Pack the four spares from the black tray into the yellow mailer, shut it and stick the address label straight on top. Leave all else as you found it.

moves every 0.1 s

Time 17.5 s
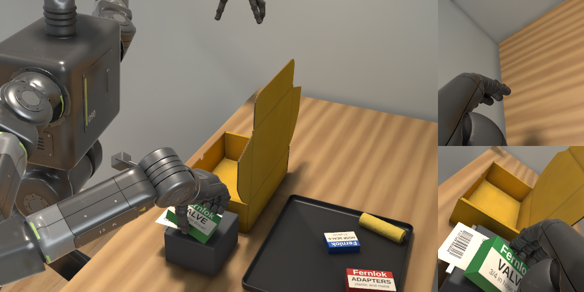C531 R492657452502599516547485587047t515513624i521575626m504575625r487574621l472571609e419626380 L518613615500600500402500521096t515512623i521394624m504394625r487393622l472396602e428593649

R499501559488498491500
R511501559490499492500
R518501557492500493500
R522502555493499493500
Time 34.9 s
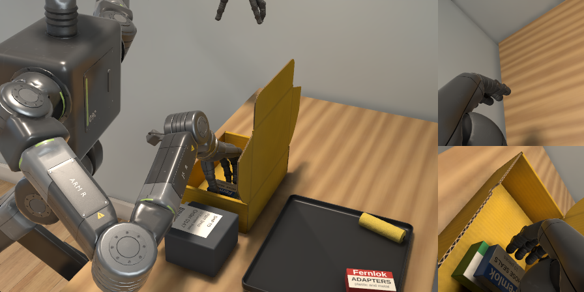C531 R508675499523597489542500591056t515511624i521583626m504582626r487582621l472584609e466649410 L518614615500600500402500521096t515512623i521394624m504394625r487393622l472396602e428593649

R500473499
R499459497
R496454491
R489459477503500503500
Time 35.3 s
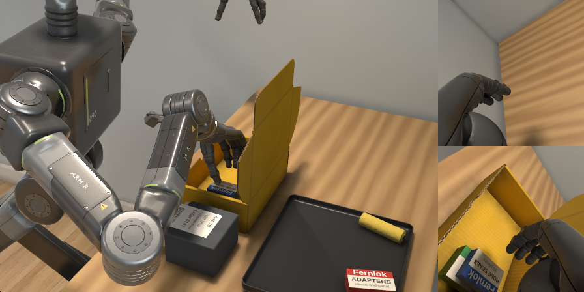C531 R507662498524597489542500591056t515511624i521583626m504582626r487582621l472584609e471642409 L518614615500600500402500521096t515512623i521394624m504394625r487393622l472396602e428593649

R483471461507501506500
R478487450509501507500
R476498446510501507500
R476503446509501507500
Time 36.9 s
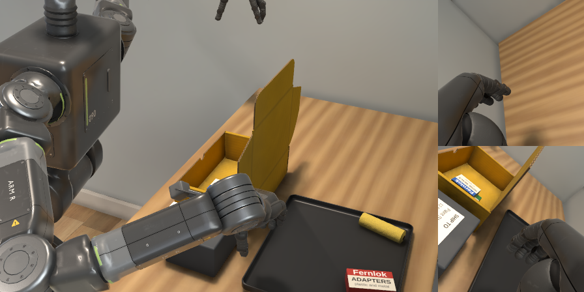C531 R522659437507598517537482591056t515511624i521583626m504582626r487582621l472584609e441636388 L518614615500600500402500521096t515512623i521394624m504394625r487393622l472396602e427593649

R557504495491494488500e545501520
R556505496491493487500e543500522
R555505497491493486500e540498523
R555505497490493486500e538496524
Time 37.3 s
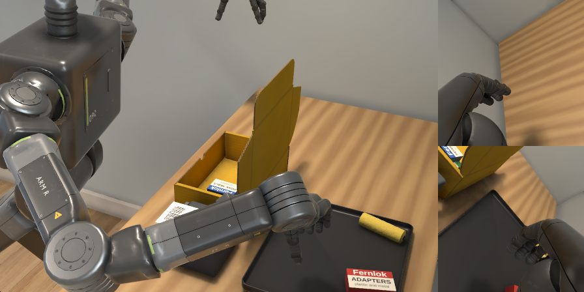C531 R544661435522597507526487596056t515511624i521583626m504582626r487582621l472584609e458636396 L518614615500600500402500521096t515512623i521394624m504394625r487393622l472396602e427593649

R555505496490493485500e538494526
R554505496490493486500
R550504496491493487500
R543504497492494488500
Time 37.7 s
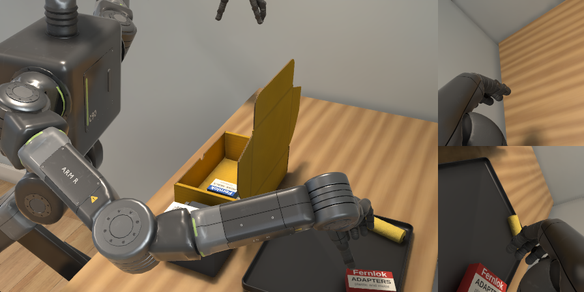C531 R566664434538592499514495599056t515511624i521583626m504582626r487582621l472584609e473633408 L518614615500600500402500521096t515512623i521394624m504394625r487393622l472396602e427593649

R533503497494496490500
R518501498496498494500
R507499498
hold
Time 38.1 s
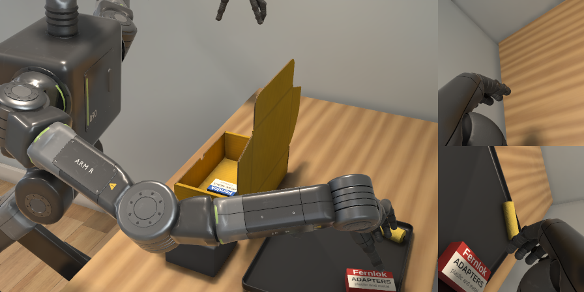C531 R576664433547588495510500600056t515511624i521583626m504582626r487582621l472584609e478631414 L518614615500600500402500521096t515512623i521394624m504394625r487393622l472396602e428593649

R499499499
hold
R499507500t500494500i500505500m500506500r500506501l501506499
R499521499t500492500i500508500m500508500r500508501l501507499
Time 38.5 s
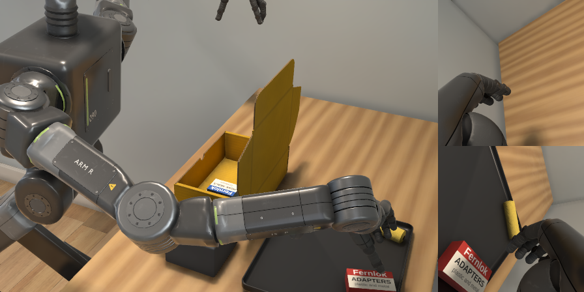C531 R575666433547588495510500599062t515508625i521585626m504585626r487586622l472588609e478631414 L518614615500600500402500521096t515512623i521394624m504394625r487393622l472396602e428593649

R499533499
R499537499l500502500
R499533499l500501500
R499527500
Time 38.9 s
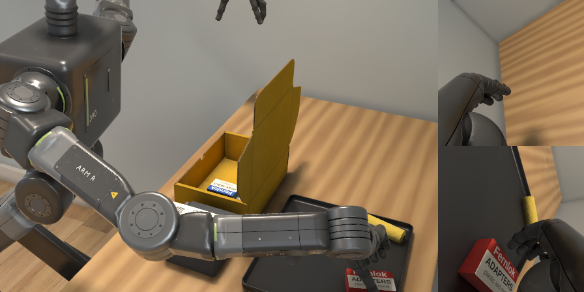C531 R575680433547588495510500599072t515503624i521590626m504590626r487590622l473592608e478637416 L518614615500600500402500521096t515512623i521394624m504394625r487393622l472396602e428593649

R499517500
hold
hold
R499499499
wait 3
Rt500505500i500497500m500495500r500496500l500496501
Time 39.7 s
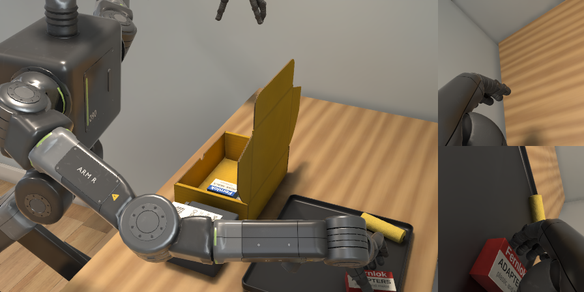C531 R575683433547588495510500599072t515503624i521590626m504590626r487590622l473592608e478639417 L518614615500600500402500521096t515512623i521394624m504394625r487393622l472396602e428593649

hold
Ri500497500m500495500r500496500l500494501
Rt500504500i500497500m500495500r500496500l500495500
Rt500504500i500497500m500495500r500496500l500495500
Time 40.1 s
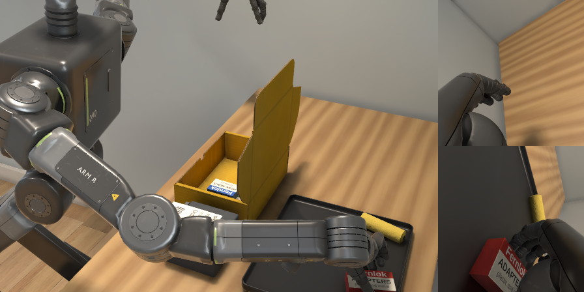C531 R575683433547588495510500599062t515508624i521587626m504584626r487585622l473585609e478639417 L518614615500600500402500521096t515512623i521394624m504394625r487393622l472396602e428593649

Rt500504500i500497500m500495500r500495500l500496500
Rt500504500i500496500m500495500r500495500l500496500
Rt500504500i500496500m500494500r500495500l500496500
Rt500504500i500496500m500494500r500494499l500496500
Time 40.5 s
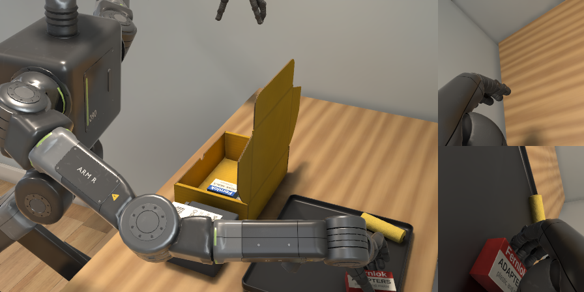C531 R575683433547588495510500599052t515513624i521582626m504577626r487579622l473580609e478639417 L518614615500600500402500521096t515512623i521394624m504394625r487393622l472396602e428593649

Rt500504500i500496500m500494500r500494499l500496500
Rt500499500i500495500m500500499r500495500l500496500
Ri500495500r500495500l500496500
Ri500494500r500495500l500496500
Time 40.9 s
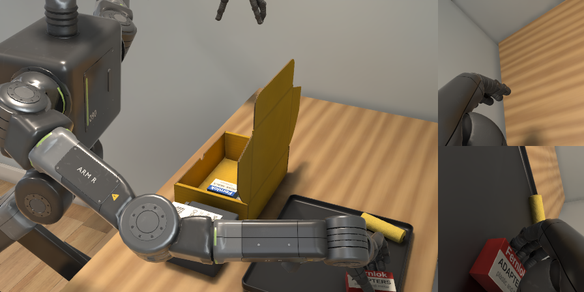C531 R575683433547588495510500599049t515512625i521577626m504576625r487573622l473575609e478639417 L518614615500600500402500521096t515512623i521394624m504394625r487393622l472396602e428593649

Ri500494500r500501500l500496500
Ri500493500l500495500
Rt500506499i500498499r501499500l500499500
Rt500513499i500496499m500498500r501499500l500501500
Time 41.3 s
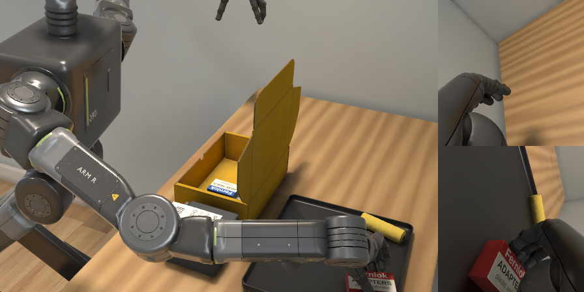C531 R575683433547588495510500599049t515511624i521573626m504576625r487573622l472570609e478639417 L518614615500600500402500521096t515512623i521394624m504394625r487393622l472396602e428593649

Rt501518498i499494498m500497499r500498500
Ri499491498r500498499
Rt501516498i499489498m500496500r500497499l500499500
Rm500496500
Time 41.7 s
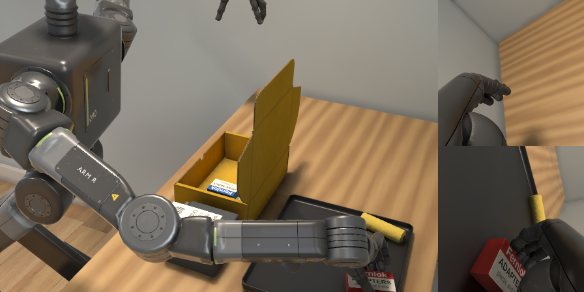C531 R575683433547588495510500599045t515514624i521574626m504574625r487572621l472571609e478639417 L518614615500600500402500521096t515512623i521394624m504394625r487393622l472396602e428593649

Ri500489498
hold
R499498499
R499491499
R499479499
R496465499e497486488
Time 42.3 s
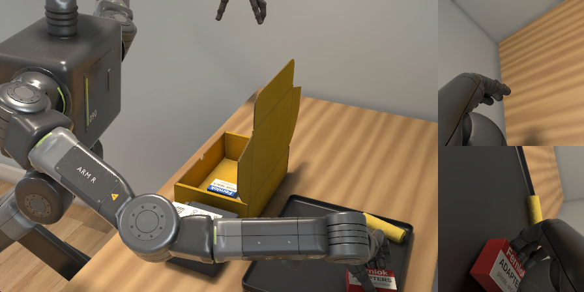C531 R575680433547588495510500599045t515514624i521574626m504574625r487572621l472570609e478638416 L518614615500600500402500521096t515512623i521394624m504394625r487393622l472396602e428593649

R490455500501501500500
R479456501503502503500
R466467502506505509500
R454479502509507513500
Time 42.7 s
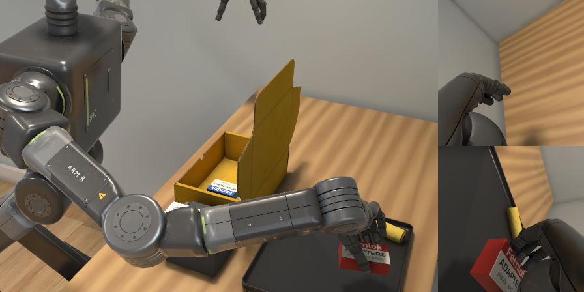C531 R568665434542590497513497599045t515514624i521574626m504574625r487572621l472570609e473634408 L518614615500600500402500521096t515512623i521394624m504394625r487393622l472396602e428593649

R447487502510507514500
R443492502511507514500e463506471
R443494503510507514500e461504473
R443495503510508514500e460502475
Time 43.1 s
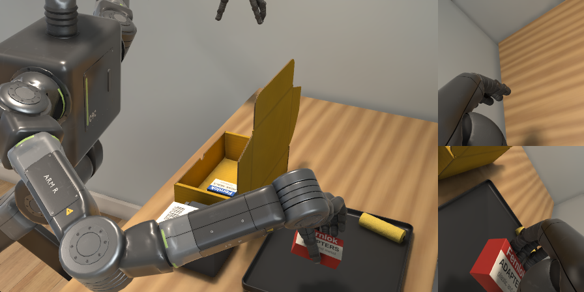C531 R546661435525597505525488596045t515514624i521574626m504574625r487572621l472570609e459636397 L518614615500600500402500521096t515512623i521394624m504394625r487393622l472396602e428593649

R443495503510507514500e459501477
R444495504510506513500
R443495505509506512500
R444495507508506512500
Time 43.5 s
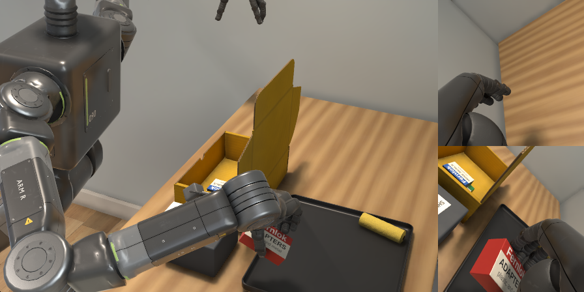C531 R524659437509598515536482592045t515514624i521574626m504574625r487572621l472570609e442636388 L518614615500600500402500521096t515512623i521394624m504394625r487393622l472396602e428593649

R444495509509507513500
R446496513508506512500
R448497518505506508500
R455498527499504501500
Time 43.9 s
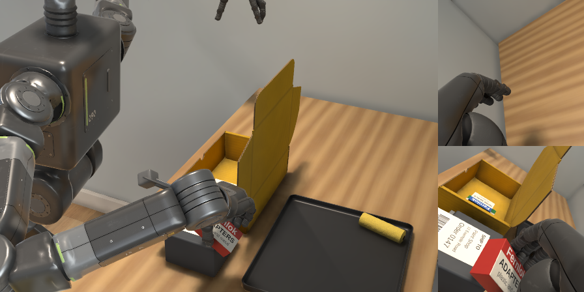C531 R502658442497597524546480586045t515514624i521574626m504574625r487572621l472570609e424631382 L518613614500600500402500521096t515512623i521394624m504394625r487393622l472396602e428593649

R463499539493502493500
R479500549489500489500e500495499
R493501556489499489500e528511505
R507500558491499490500
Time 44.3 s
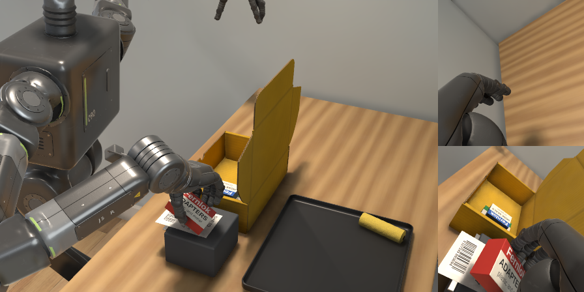C531 R492658459508599512546486588045t515514624i521574626m504574625r487572621l472570609e422629381 L517613615500600500402500521096t515512623i521394624m504394625r487393622l472396602e427593649

R516501557492499491500
R521501554493500492500
R523501554493500492500
R524501554493500492500
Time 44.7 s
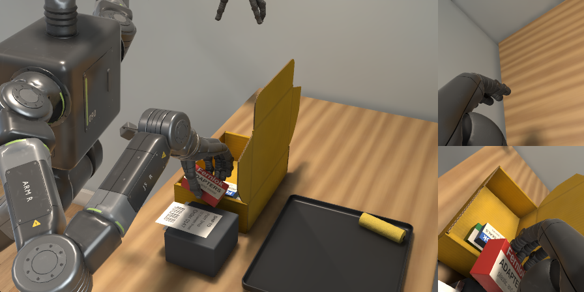C531 R499658481520598502544490589045t515514624i521574626m504574625r487572621l472570609e449640392 L518614615500600500402500521096t515512623i521394624m504394625r487393622l472396602e428593649

R524501553492500491500
R524501553492500491500
R524501552492500491500
R524502551492500491500
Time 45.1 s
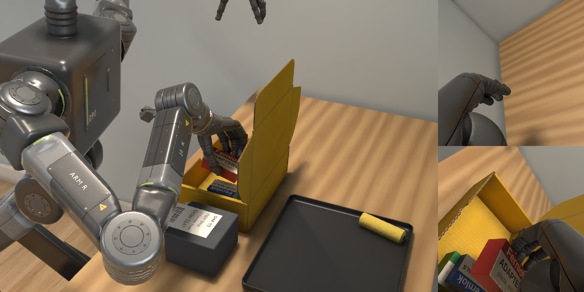C531 R508659502531595491543495590045t515514624i521574626m504574625r487572621l472570609e472644413 L518614615500600500402500521096t515512623i521394624m504394625r487393622l472396602e428593649

R522502550492500491500
R520501545493500492500
R517501537494500493500
R512500524496500495500
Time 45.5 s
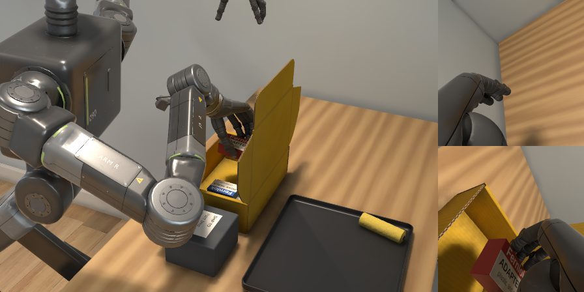C531 R517660520541590481543500590045t515514624i521574626m504574625r487572621l472570609e485642433 L518614615500600500402500521096t515512623i521394624m504394625r487393622l472396602e428593649

R505500511
hold
Rt500516498m500496498r500499500
hold
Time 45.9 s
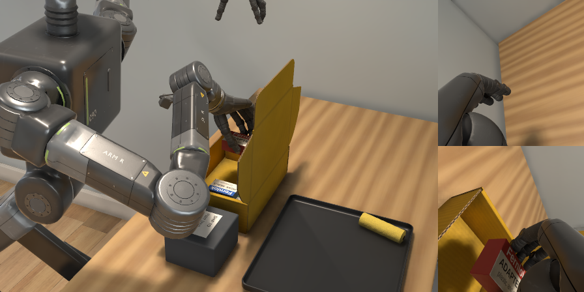C531 R518660523543588480543500591045t515514624i521574626m504574625r487572621l472570609e486641436 L518614615500600500402500521096t515512623i521394624m504394625r487393622l472396602e428593649

hold
hold
R500511499
R500524499
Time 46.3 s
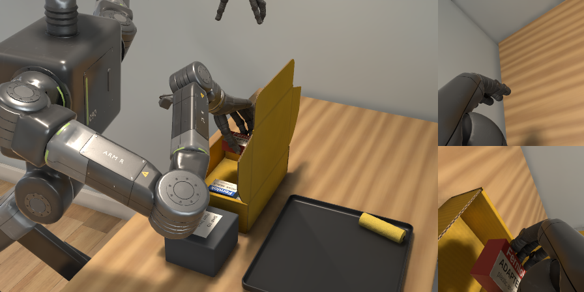C531 R518661523543588480542500591045t515514624i521574625m504574624r487572621l472570609e486642436 L518614615500600500402500521096t515512623i521394624m504394625r487393622l472396602e428593649

R500535499
R500537499
R499536499e490516496
R499531499
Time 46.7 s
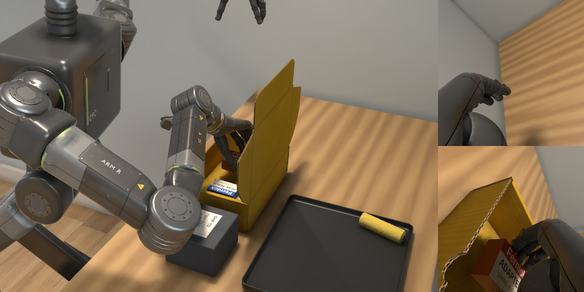C531 R518675523542588480542500591045t515514624i521574625m504574624r487572621l472570609e482650434 L518614615500600500402500521096t515512623i521394624m504394625r487393622l472396602e428593649

R500524499
R500518499
R500509499
hold
